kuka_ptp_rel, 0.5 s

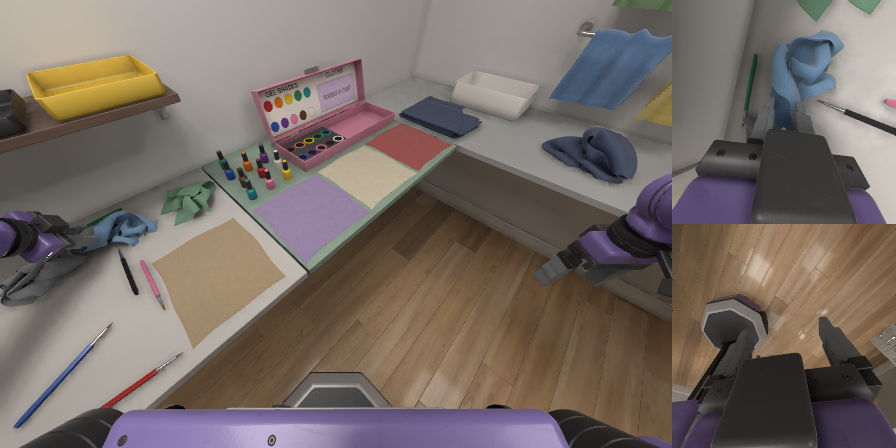R joints 110 106 89 122 -32 -139 70, 334 -469 75, 0 0 -100, 0 -100 0, 94. L joints 117 113 76 110 -82 -77 -22, 449 597 66, 62 15 -77, -48 -70 -53, 28. Torso joints 556. Base. Head 0 50. Camera 127 0 488, 64 0 -77, 0 -100 0

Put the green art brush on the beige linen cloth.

R: PTP_REL {A1 0.01, A2 0.06, A3 0.01, A4 0.02, A5 0.01, A6 -0.01, A7 -0.03}
L: PTP_REL {A1 0.97, A2 -11.07, A3 -5.67, A4 -18.55, A5 3.57, A6 10.55, A7 -15.88}
L: GRIP(27.8)
